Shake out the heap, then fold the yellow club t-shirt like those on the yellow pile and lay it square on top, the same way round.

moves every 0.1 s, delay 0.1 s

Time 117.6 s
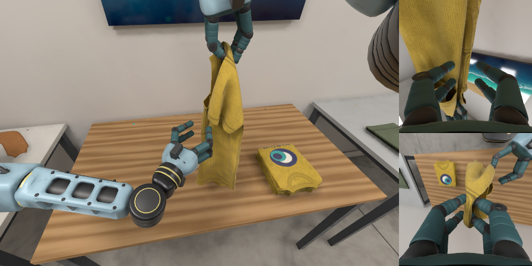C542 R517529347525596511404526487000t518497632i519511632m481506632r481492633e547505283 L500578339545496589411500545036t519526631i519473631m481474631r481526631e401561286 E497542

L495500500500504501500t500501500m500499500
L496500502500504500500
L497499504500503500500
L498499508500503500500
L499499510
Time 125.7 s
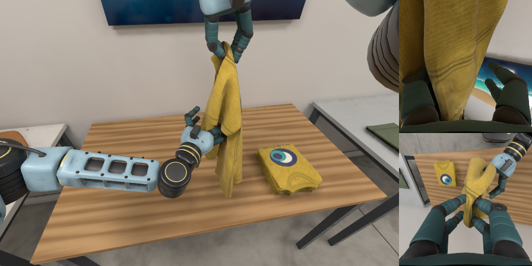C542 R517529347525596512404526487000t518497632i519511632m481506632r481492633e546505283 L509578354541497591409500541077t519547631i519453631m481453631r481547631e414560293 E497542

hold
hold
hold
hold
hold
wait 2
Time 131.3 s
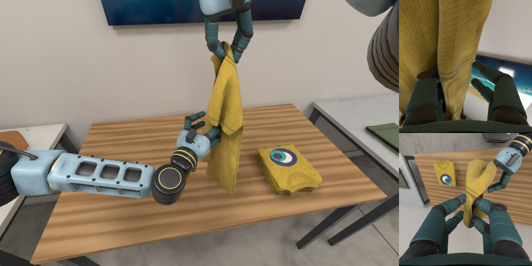C542 R517529347525596512404526487000t518497632i519511632m481506632r481492633e546505283 L507578350541497591409500541022t519519631i519481631m481482631r481519631e411560292 E497542

hold
hold
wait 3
L500500498
L499500497
L497500495
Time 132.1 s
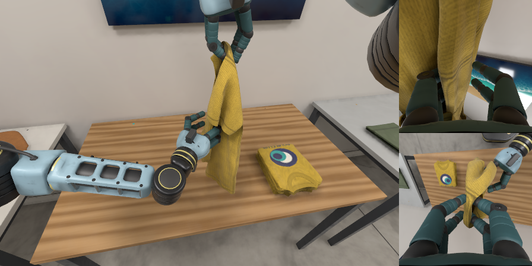C542 R517529347525596512404526487000t518497632i519511632m481506632r481492633e546505283 L507578350541497591409500541022t519519631i519481631m481482631r481519631e411560292 E497542

L496500494
L495500493
L495499492
L495499492
L495499492
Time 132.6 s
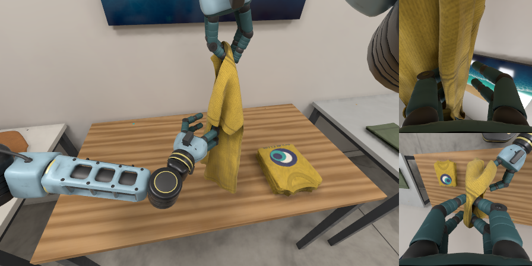C542 R517529347525596511404526487000t518497632i519511632m481506632r481492633e546505283 L505578348541497591409500541022t519519631i519481631m481482631r481519631e409560291 E497542

L495500492
L494500492
L495500492
L495499492
L497499493
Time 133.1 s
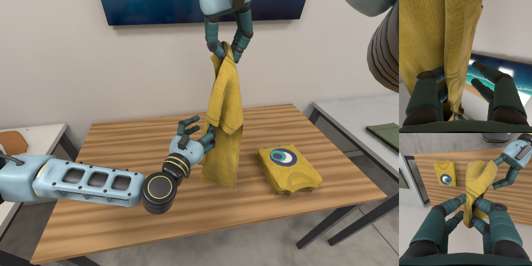C542 R517529347525596511404526487000t518497632i519511632m481506632r481492633e546505283 L502578345541497591409500541022t519519631i519481631m481482631r481519631e406560290 E497542

L497499495
hold
hold
hold
hold
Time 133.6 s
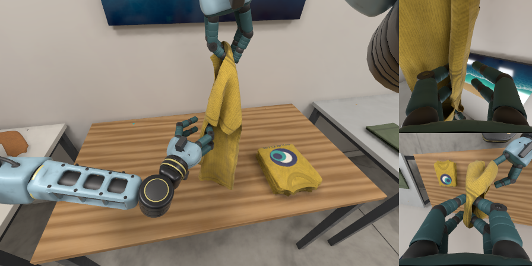C542 R517529347525596511404526487000t518497632i519511632m481506632r481492633e546505283 L502578344541497591409500541022t519519631i519481631m481482631r481519631e406560289 E497542

hold
hold
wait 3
Lt500496500i500505500m500504500r500496500
hold
Li500505500r500496500
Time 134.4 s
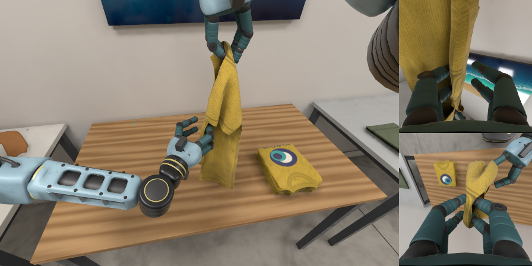C542 R517529347525596512404526487000t518497632i519511632m481506632r481492633e546505283 L502578344541497591409500541017t519517631i519483631m481484631r481517631e406560289 E497542

Lt500496500i500505500m500504500r500496500
Lt500496500i500505500m500504500r500496500
Li500505500m500504500r500496500
Lt500496500i500505500m500504500r500496500
Lt500496500i500505500m500504500r500496500
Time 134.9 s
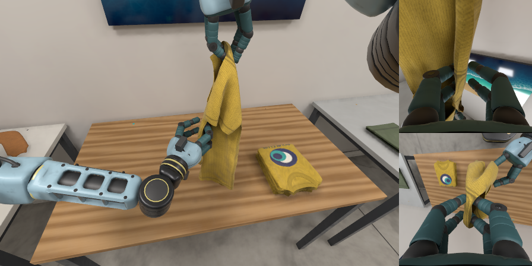C542 R517529347525596512404526487000t518497632i519511632m481506632r481492633e546505283 L502578344541497591409500541005t519511631i519490631m481489631r481512631e406560289 E497542

Lt500496500i500505500m500504500r500496500
Lt500496500i500505500m500504500r500496500
Lt500495500i500506499m500504500r500496500
Li500507499m500505500r500495500
Lt500498500i500505499r500499500
Lt500489495i500517492m500515493r500485493
Lt500479488i500531480m500529482r500470482
Lt500471481i500541467m500538469r500460469
Lt500471481m500538470
hold
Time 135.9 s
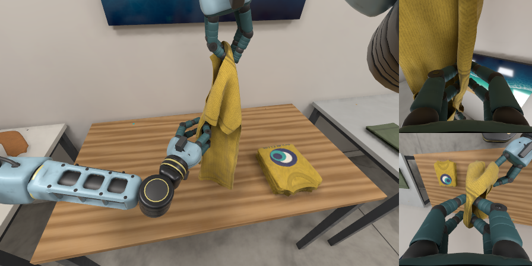C542 R517529347525596512404526487000t518497632i519511632m481506632r481492633e546505283 L502578344541497591409500541000t519509632i519493632m481493632r481508632e406560289 E497542

hold
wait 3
R500501497500498500500 L498500498500502500500
R499502496501495500500 L495500496500504500500
R497504495501491500500 L490499495500507500500
R495505493502487499500 L486499494500509501500
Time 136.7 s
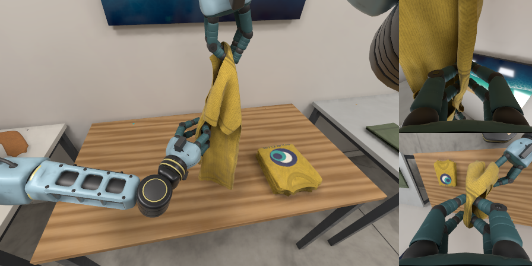C542 R517530347525596513405526484000t518497632i519511632m481506632r481492633e548503282 L501578343543497590410500543000t519509632i519493632m481493632r481508632e403560287 E497542

R494506492502484499500 L483499493500512501500r500461470
R493507492502482499500 L481499493499513501500
R493507492503481499500 L480499493499514501500
R494508492503481499500 L480499493499515501500
R494507492503481500500e514493493 L480499493499515501500
